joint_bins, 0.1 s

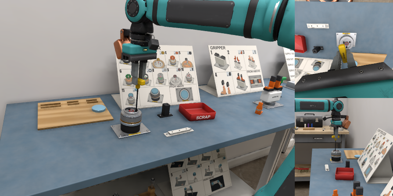R joints -18 -15 105 0 90 9, 478 135 1044, 0 0 -100, -16 99 0, 17. Camera -116 491 1258, 77 -52 -37, -53 -84 8

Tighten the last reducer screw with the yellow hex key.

128 128 128 129 128 168 20
